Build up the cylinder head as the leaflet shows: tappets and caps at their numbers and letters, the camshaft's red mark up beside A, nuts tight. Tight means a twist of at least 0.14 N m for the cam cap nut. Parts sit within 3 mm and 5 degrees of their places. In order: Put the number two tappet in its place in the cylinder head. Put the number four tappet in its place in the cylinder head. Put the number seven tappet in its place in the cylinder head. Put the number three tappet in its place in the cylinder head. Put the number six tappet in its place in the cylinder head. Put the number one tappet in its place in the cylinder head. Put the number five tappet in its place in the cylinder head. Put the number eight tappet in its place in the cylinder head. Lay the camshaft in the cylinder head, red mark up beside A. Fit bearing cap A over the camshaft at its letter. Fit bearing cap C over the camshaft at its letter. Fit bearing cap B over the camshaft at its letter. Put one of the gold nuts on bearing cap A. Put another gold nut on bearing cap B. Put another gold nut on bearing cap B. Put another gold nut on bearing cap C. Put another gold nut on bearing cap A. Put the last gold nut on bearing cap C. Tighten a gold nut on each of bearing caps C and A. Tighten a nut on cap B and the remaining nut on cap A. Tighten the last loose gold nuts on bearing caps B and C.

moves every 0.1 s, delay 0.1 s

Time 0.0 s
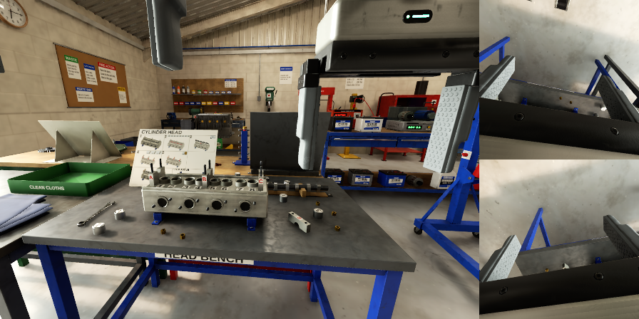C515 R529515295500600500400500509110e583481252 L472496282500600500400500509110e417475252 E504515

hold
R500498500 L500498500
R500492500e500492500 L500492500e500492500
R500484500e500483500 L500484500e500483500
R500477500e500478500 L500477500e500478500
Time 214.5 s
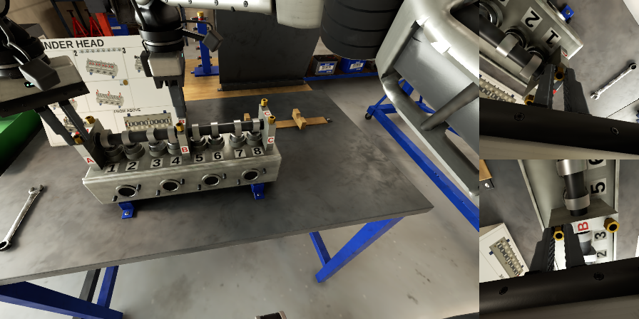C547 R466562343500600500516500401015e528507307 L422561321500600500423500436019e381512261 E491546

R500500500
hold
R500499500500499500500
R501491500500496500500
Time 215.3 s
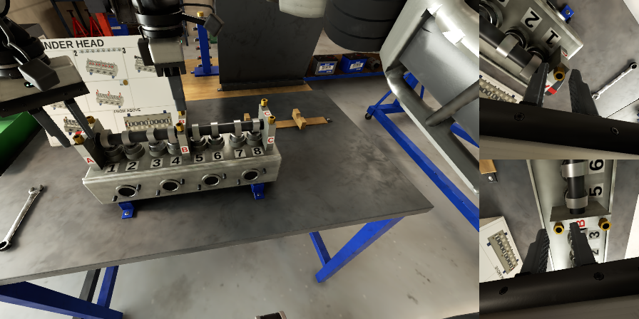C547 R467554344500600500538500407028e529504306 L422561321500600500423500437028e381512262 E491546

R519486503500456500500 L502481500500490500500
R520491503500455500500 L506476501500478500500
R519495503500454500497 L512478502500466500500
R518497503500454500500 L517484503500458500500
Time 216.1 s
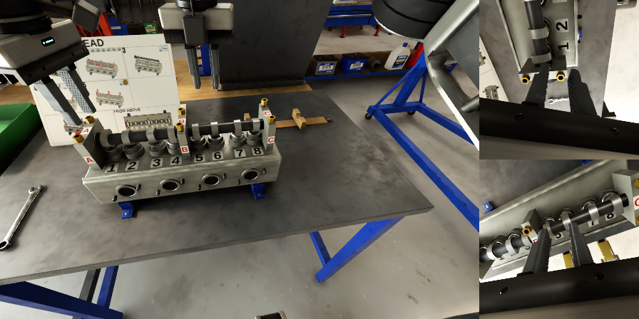C547 R483548346500600500599500514025e544504309 L432550322500600500501500400025e388503266 E491546

R517499503500454500500 L518501503500453500500
R517499503500454500500 L517501503501453500500
R516499503500454500500 L517501503500453500500
R516499503500454500500 L517501503500453500500
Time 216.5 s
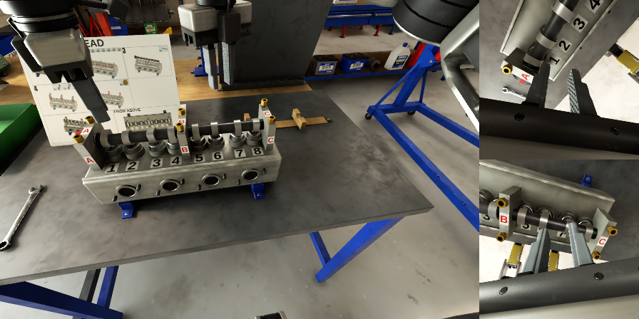C547 R490547347500600500568500573025e551505310 L439550323499600500564501423025e393499269 E491546

R517499503500454500500 L517501503500453500500e513488505
R517500503500454500500 L517501502501453500500e514487504
R517500503500454500500 L517501502500453500500e514489504
R518500503500454500500 L517501503500453500500e514490505
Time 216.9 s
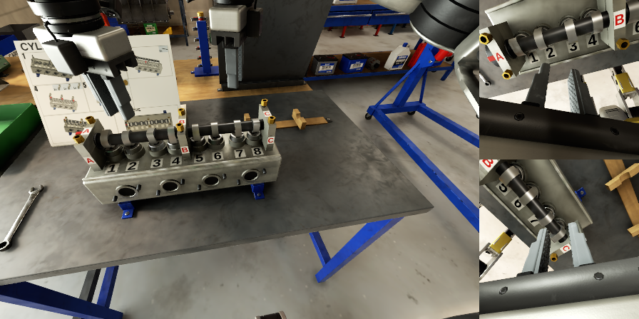C547 R497547349500600500508500600025e557507311 L447550324499600500598501482025e399494272 E491546

R519500503500455500500 L517501503500453500500e515489505
R520503503500455500500 L518502503500453500500e516489504
R520506503500455500500 L519502503500453500500
R519511503500456500500 L520502503500453500500
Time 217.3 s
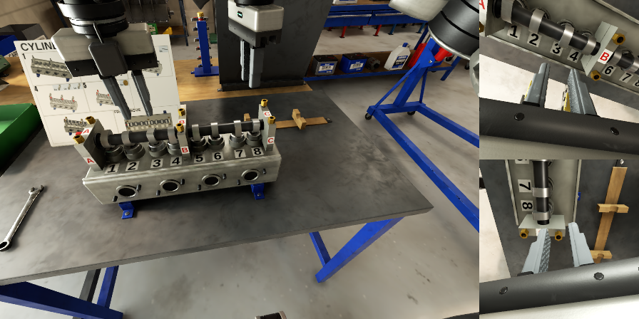C547 R505548350500600500445500583025e565510311 L454551326500600499588501548025e406490274 E491546

R517516503500458500500 L521502503501453500500
R512520502500466500500 L523505504500454500500
R506519501500476500500 L524507504500457500500
R502512501500488500500 L519511503500466500500
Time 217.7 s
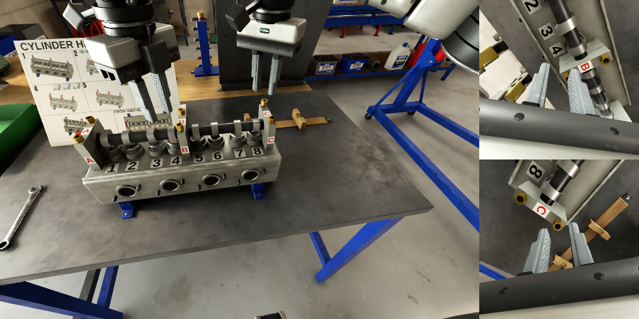C547 R511554351500600500411499546025e569514311 L462552327500600499545501589025e413487276 E491546

R500504500500496499500 L512512502500477500500
L505508501500489500500
R500500500500500500500 L502503501
R500500500
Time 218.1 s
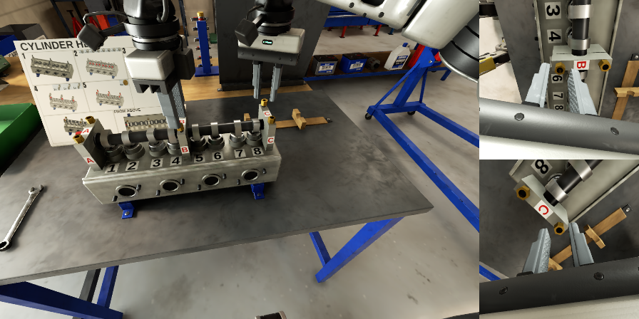C547 R512557351500600500407500536025e570516311 L468556328500600499510501599025e419486278 E491546

hold
hold
hold
R500504500 L499504500
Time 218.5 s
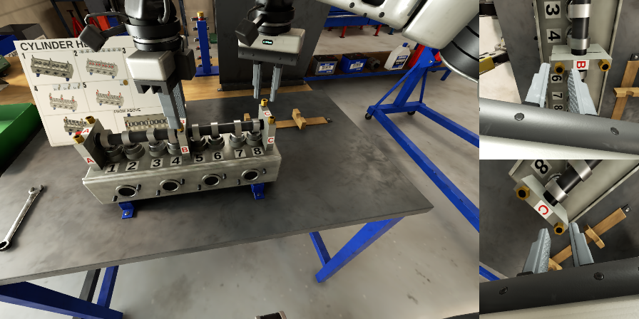C547 R512557351500600500407500536025e570516311 L468556328500600499510501599025e419486278 E491546

R500507500 L499508500501500499500
R500508500 L499509500
R500506500 L500507500
L500504500
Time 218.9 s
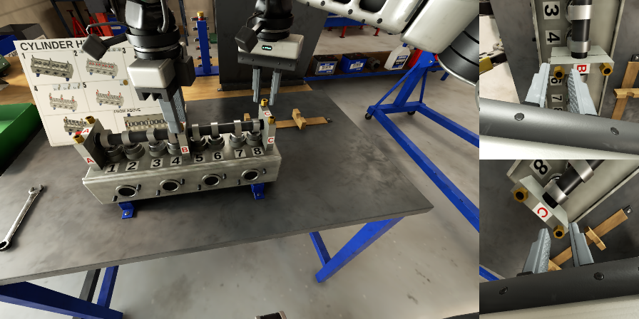C547 R512560351500600500407500536025e570517311 L468560328501600500510500599025e418487278 E491546

R500502500500500500475 L500502500500500500475
L500501500
hold
hold
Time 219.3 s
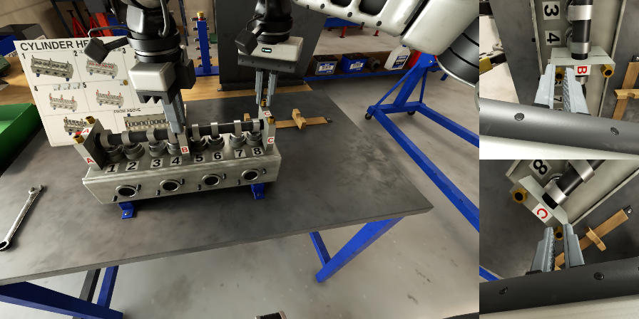C547 R512560351500600500407500536012e570517311 L468560328501600500510500599012e418488279 E491546

R500501500500504500500 L500501500500504500500
R500501500500524500500e500495499 L500501500500523500500e498503501
R500501500500545500500 L500501500500545500500
R500501500500556500500 L500501499500556500500
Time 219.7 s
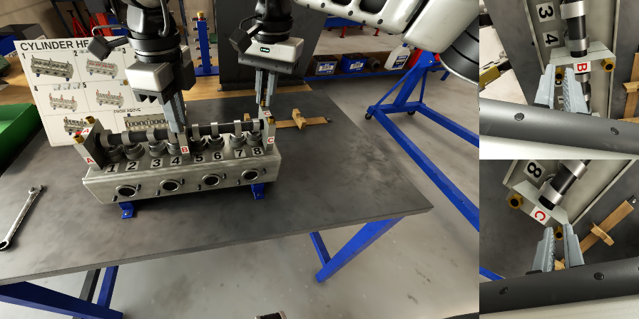C547 R512560351500600500417500556012e571516311 L468560328501600500532500595012e418488279 E491546

R500501500499558500500 L500501499500558500500
R500501500500559500500 L500501499500558500500
R500501500500559500500 L500501499500559500500
R500501500500559500500 L500501499500559500500e495510504
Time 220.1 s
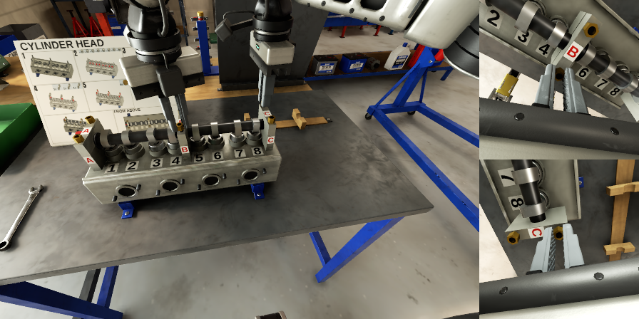C547 R512560351500600500488500599012e571515311 L468560328501600500592500539012e414494281 E491546

R500501500500558500500 L500501499500559500500
R500501500500558500500 L499501499499558500500
R500501500500559500500e499493499 L499501499499558500500
R500501500500559500500 L499501499500559500500
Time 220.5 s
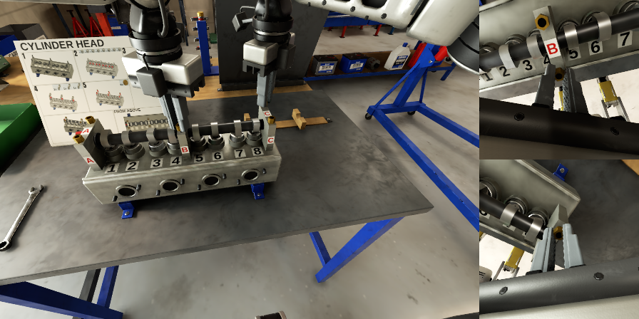C547 R512560351500600500567500574012e571514310 L468560328500600500590500457012e412498283 E491546

R500501500499559500500 L499501499500559500500
R500501500499558500500 L499501499500558501500
R500501500500558500500 L499501499500558501500e498508502
R500501500500559500500 L499501499500559500500
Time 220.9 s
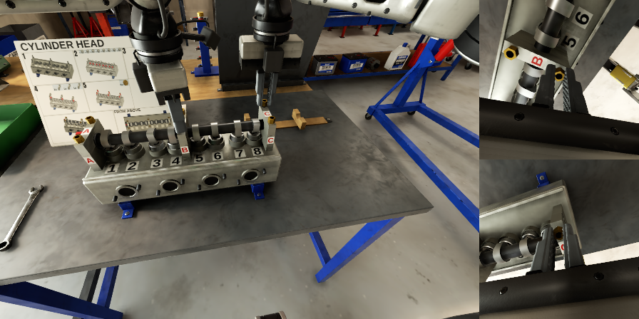C547 R512560351500600500599500487012e570511310 L468560328500600500517500401012e411504285 E491546

R500501500500559500500 L499501500500559500500
R500501500500559500500e499492498 L499501500500559501500
R500501500500558500500 L499501500500558501500
R500501500500558500500 L499501500500558500500e498505501
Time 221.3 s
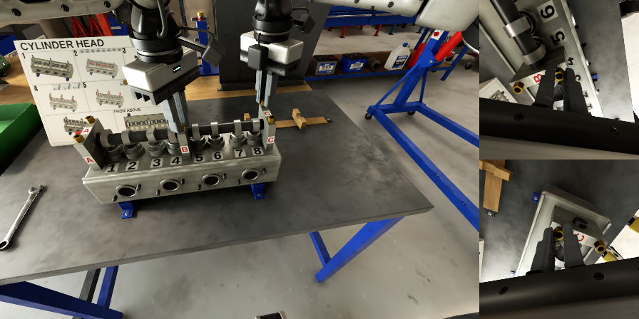C547 R512560351500600500563500423012e570509309 L468560328500600500445500416012e410507286 E491546

R500501500499559500500 L499501500500558500500
R500501500500559500500 L499501500500558501500
R500501500500555500500 L499501500500554501500
R500501500500535500500 L499501500500534500500
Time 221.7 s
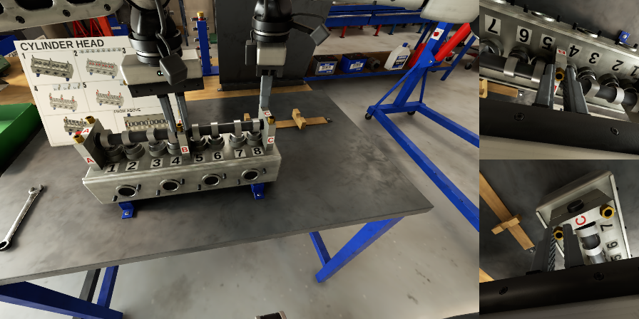C547 R512560351500600500484500401012e570506308 L468560328500600501401500485012e409510286 E491546

L499501500500513500500
hold
hold
R500501500500500500510 L499501501500500500510
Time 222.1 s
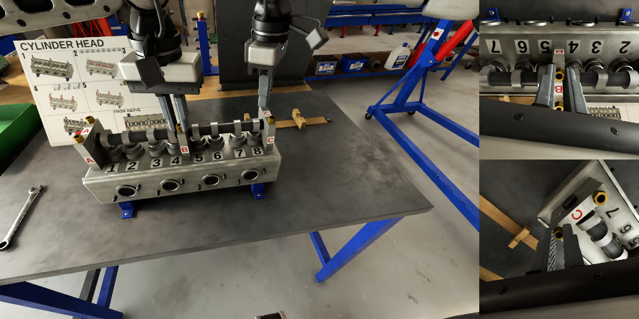C547 R511560351500600500463500407012e569505308 L468560328500600501400500506012e409511287 E491546

R500501500500500500509 L499501500500500500509
L500500500
hold
R500499500500495500500 L501499500500495500500
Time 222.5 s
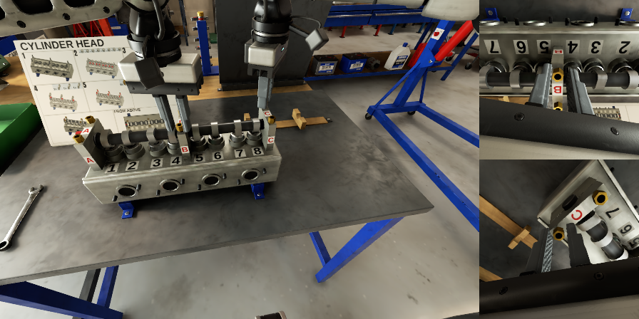C547 R512560351500600500463500407021e570505308 L468560328500600501400500506021e409511287 E491546

R500499500500475500500 L500500500500475500500
R500500500500454500500 L500500500500454500500
R500500500500443500500 L500500500500443500500e503489498
R500500500500441500500 L500500500500441500500
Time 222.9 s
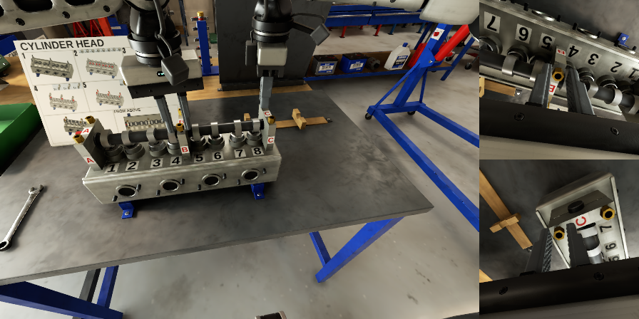C547 R512560351500600500518500402021e570507309 L468560328500600501412500452021e409509286 E491546

R500500500500440500500 L500500500500440500500
R500501500500440500500e501504501 L500500500500440500500
R500500500500440500500 L500500500500440500500
R500499500500441500500 L500500500500441500500
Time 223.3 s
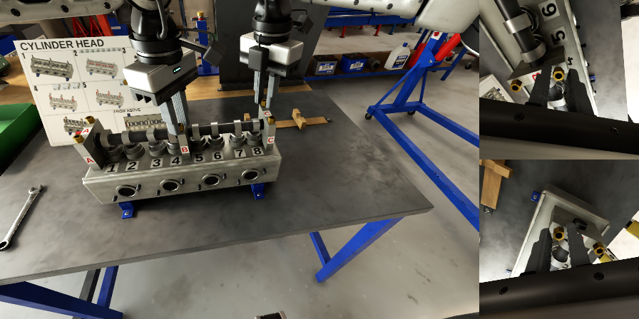C547 R512560351500600500587500451021e570510309 L468560328499600500481500402021e410506285 E491546

R500500500500441500500 L500500500500441500500e502490497
R500501500500440500500 L500500500500441500500
R500500500500440500500 L500500500500440500500
R500500500500441500500 L500500500500440500500
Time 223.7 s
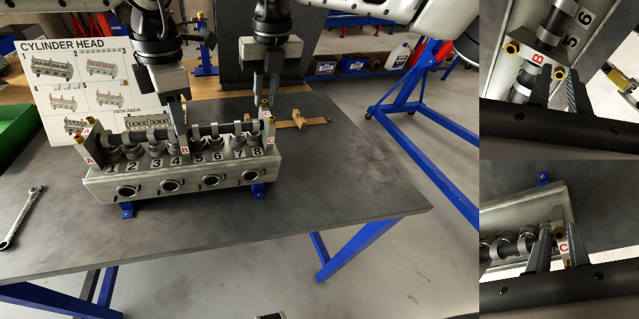C547 R512560351500600500597500525021e570512310 L468561328499600499553500415021e411503285 E491546

R500500500500441500500 L500500500500441500500e503488495
R500500500500440500500 L501500500501441500500
R500500500500440500500 L501500500500440500500
R500501500500440500500 L500500500500440500500
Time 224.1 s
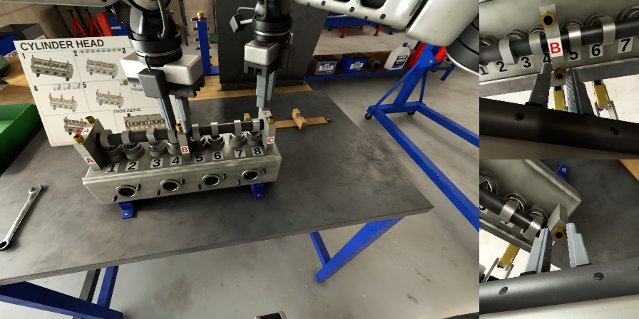C547 R512560351500600500543500590021e570514310 L468561328500600500599500486021e412498283 E491546

R500500500500440500500e500501500 L499500500500441500500e506486495
R500500500500441500500 L500500500500441500500
R500499500500441500500 L500499500500440500500
R500500500499440500500 L500500500500440500500
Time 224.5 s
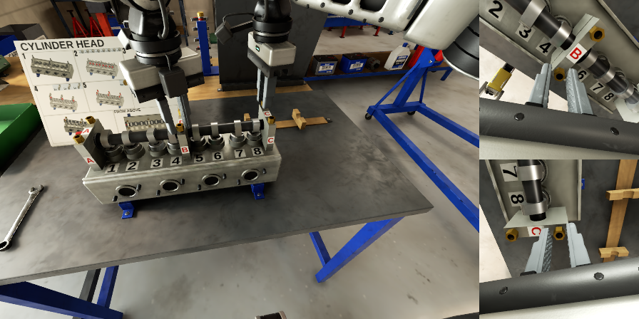C547 R512560351500600500449500586021e570516311 L468561328501600500566500575021e415492280 E491546

R500500500499440500500 L500500500500441500500
R500501500500441500500 L500500500500441500500
R500500500500441501500 L500500500500440500500e513484493
R500500500500444500479 L500500500500444500479
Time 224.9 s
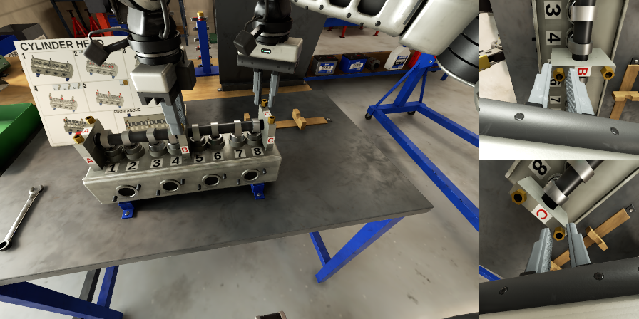C547 R512560351500600500404500527021e570517311 L468561328501600501496499600021e418488279 E491546

R500500500500464500500 L500499500500465500500
L500500500500487500500
R500500500500498500500
R500500500500504500500 L500500500500504500500
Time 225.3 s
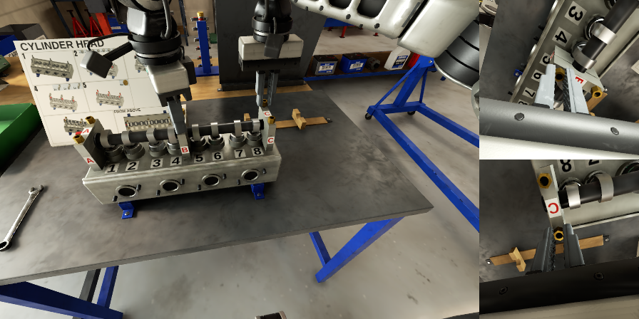C547 R512560351500600500401500485012e570518311 L468561328500600501455499589012e422484277 E491546

R500500500500524500500 L500500500500525500500
R500501500500547500500e500495499 L500500500500546500500
R500501500500558500500 L500500500500557500500
R500501500500559500500 L500500500500559500500
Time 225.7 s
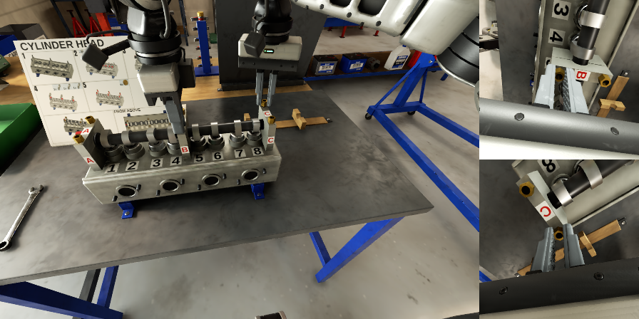C547 R512560351500600500404500529012e570517311 L468560328500600501498499600012e419486278 E491546

R500501500500559500500 L500500500500560500500
R500501500500560500500 L500500499500560500500
R500501500500560500500 L500500499500559500500e494511505
R500501500500559500500 L500500499500559500500
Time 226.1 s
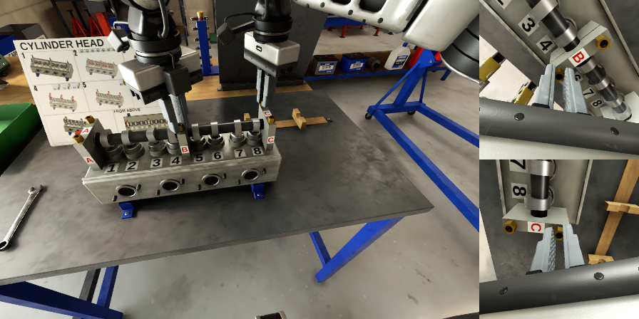C547 R511560351500600500461500592012e570516311 L468560328501600500576499565012e415492281 E491546

R500501500500559500500 L500500499500560500500
R500501500500560500500e501493498 L500500499500560500500
R500501500500560500500 L500500499500559500500
R500501500500560500500 L499500499500559500500
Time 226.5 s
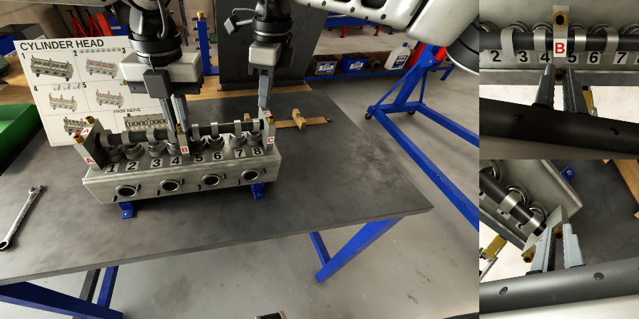C547 R511560351500600500545500589012e571514310 L468561328501600500599499484012e412498283 E491546

R500501500500559499500 L499500499500560501500e497509503
R500501500500559500500 L499500499500560501500
R500501500500560500500 L499500499500560500500
R500501500500560500500 L499500499500559500500
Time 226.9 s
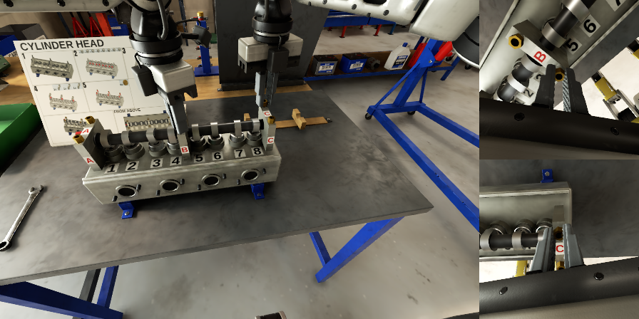C547 R511560351499600500597500523012e571512310 L468561328500600500551500414012e411502284 E491546

R500501499500560500500 L499500499500559501500e499506502
R500501499499559500500 L499500500500560501500
R500501500499559500500 L499500500500560501500
R500501500500560500500e499492498 L499500500500559500500
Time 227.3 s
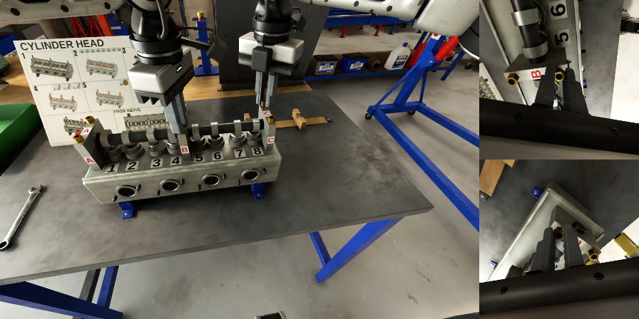C547 R512560351500600500573501432012e570510309 L468561328500600500457500410012e410507286 E491546

R500501500500560500500 L499500500500559500500
R500501500499559500500 L499500500500560501500
R500501500499559500500 L499500500500560501500e499505501
R500501500500556500500 L499500500500556500500
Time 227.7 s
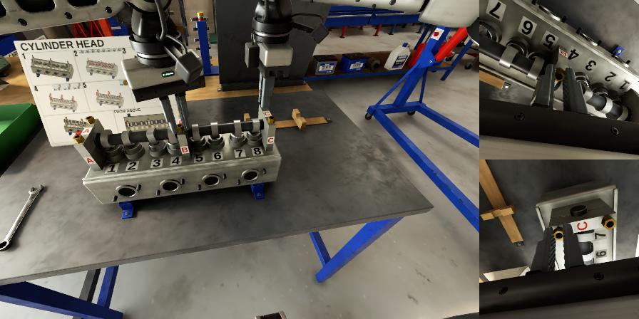C547 R512561351500600500506500400012e570507309 L468561328500600501407500464012e409510287 E491546

R500501500500536500500 L499500500500535500500
L499500500500513501500
hold
hold
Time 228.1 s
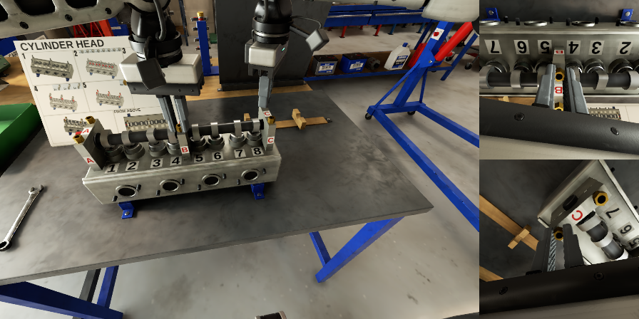C547 R512561351500600501464500407012e570506308 L468561328500600501400500506012e409512287 E491546

R500501500499500500510 L499500500500500500510
R500501500500500500509 L499500500500500500509
hold
R500499500 L501500500
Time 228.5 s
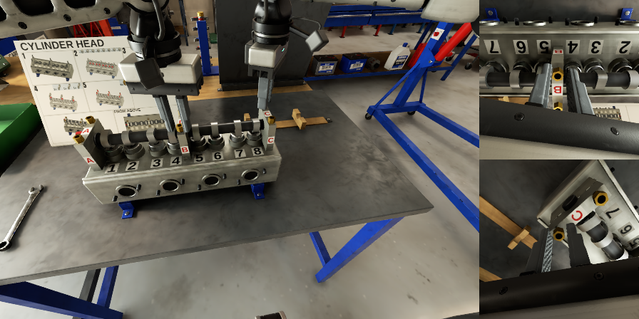C547 R512561351500600500463500407021e570506308 L468561328500600501400500506021e409512287 E491546

R500499500500496500500 L501500500500495501500
R500499500500475500500 L500500500500475500500
R500500500500453500500 L500500500500454500500
R500500500500443500500 L500500500500443500500e502491498
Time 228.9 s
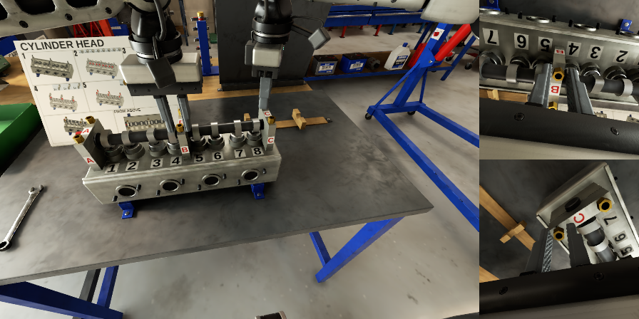C547 R512561351500600500497500400021e570507308 L468561328500600500404500472021e409511287 E491546

R500500500500441500500 L501500500500441500500
R500500500500440500500 L500500500500440500500
R499500500500440500500e499502501 L500500500500440500500
R500500500500441500500 L500500500500440500500
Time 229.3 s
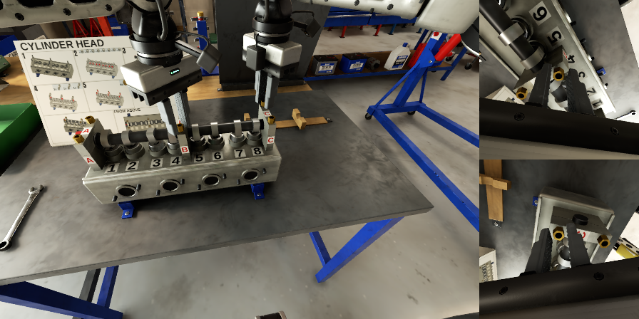C547 R512561351500600500567500426021e571509309 L468561328499600500450499413021e410508286 E491546

R500500500500441500500 L500500499500441500500e502490497
R500500500500440500500 L500500500500441500500
R500500500500440500500 L501500500501441500500
R500500500501440500500 L500500500500440500500
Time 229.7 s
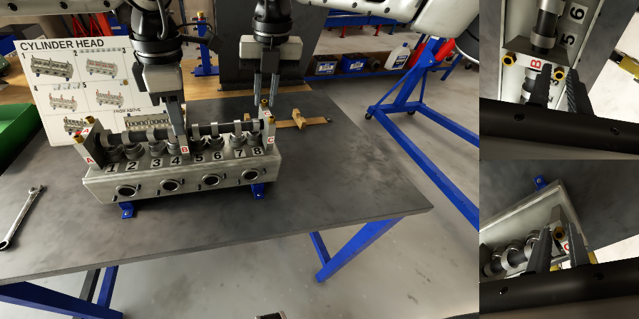C547 R512560351500600499599500514021e570512310 L468561328500600500544500410021e411503285 E491546

R500500500501441500500 L500500500500440500500e503488496
R500500500500441500500 L500500500500440500500
R500500500500440500500 L500500500500441500500
R500500500500440500500 L500500500500441500500
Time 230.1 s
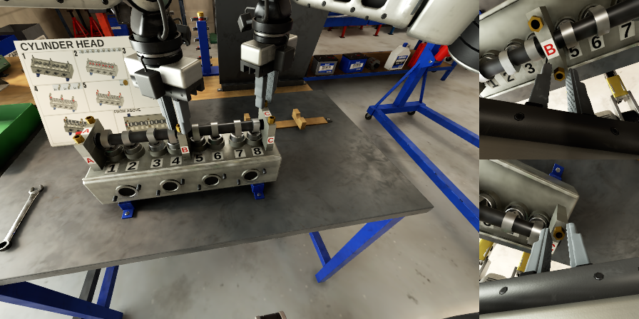C547 R512561351500600500562500579021e571513310 L468561328500600499594500466021e412500284 E491546

R500501500500441500500 L500500500500440500500
R500500500500441500500 L500499500500440500500e506486495
R500500500500440500500 L500500500500441500500
R500500500500440500500 L500500500500441500500
